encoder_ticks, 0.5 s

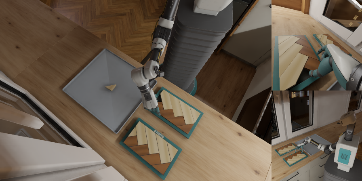R joints 31 7 76 41 -72 -17, 603 -159 37, -1 40 -92, 92 35 14, 48, tips 15 3 125, 15 89 126, 6 43 70, -10 40 62, -22 40 56. Torso joints 442. Base. Camera 883 -207 851, -39 -11 -91, -24 97 -1
2401,2126,2916,2516,1234,1855,48,15,3,125,15,89,126,6,43,70,-10,40,62,-22,40,56,442,0,0,2048

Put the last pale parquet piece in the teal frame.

2407,2126,2932,2512,1218,1869,47,15,4,125,15,89,126,6,44,73,-10,40,65,-22,40,58,442,0,0,2048
